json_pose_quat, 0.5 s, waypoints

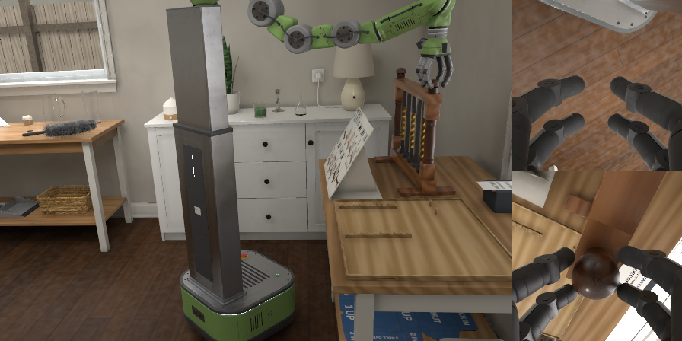R 364 -727 1164, 0 1 -100, 95 -31 0, 35, tips 18 -25 146, 18 26 147, -18 26 147, -18 -26 147. L 74 287 606, -36 -2 -93, -88 -33 34, 20, tips 18 18 146, 18 -18 146, -18 -18 146, -18 18 146. Base. Camera -1099 -1551 1402, 60 74 -31, 77 -64 -5
{"right": {"position": [0.364, -0.727, 1.164], "rotation": [0.003, -0.808, -0.589, -0.001], "gripper": 0.035, "thumb": [0.018, -0.025, 0.146], "index": [0.018, 0.026, 0.147], "middle": [-0.018, 0.026, 0.147], "ring": [-0.018, -0.026, 0.147]}, "left": {"position": [0.074, 0.287, 0.606], "rotation": [0.112, 0.803, -0.568, -0.143], "gripper": 0.020, "thumb": [0.018, 0.018, 0.146], "index": [0.018, -0.018, 0.146], "middle": [-0.018, -0.018, 0.146], "ring": [-0.018, 0.018, 0.146]}, "base": [0.000, 0.000, 0.000]}

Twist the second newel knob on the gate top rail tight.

{"right": {"position": [0.364, -0.727, 1.165], "rotation": [0.003, -0.372, -0.928, 0.001], "gripper": 0.036, "thumb": [0.019, -0.025, 0.146], "middle": [-0.018, 0.027, 0.146], "ring": [-0.018, -0.026, 0.146]}, "left": {"rotation": [0.115, 0.800, -0.571, -0.147], "middle": [-0.018, -0.019, 0.147], "ring": [-0.018, 0.019, 0.147]}}
